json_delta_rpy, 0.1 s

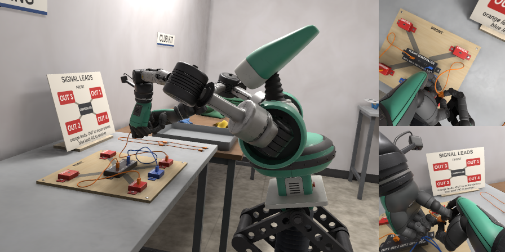R 534 23 120, 38 59 -71, 89 -44 11, 3, tips 18 34 106, 18 58 107, 7 45 62, -10 42 56, -22 42 51. L 528 16 124, -23 -71 -67, -34 -59 73, 12, tips 17 -28 106, 17 -66 108, 6 -44 74, -10 -40 66, -21 -39 60. Base. Camera 46 1324 419, 24 -95 -19, -96 -26 8

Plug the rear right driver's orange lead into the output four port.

{"right": {"grip": 0.00}, "left": {"grip": 0.08, "thumb": {"thumb_x": -0.1, "thumb_y": -5.5, "thumb_z": -0.3}, "index": {"index_x": -0.1, "index_y": 4.8, "index_z": -0.6}}}
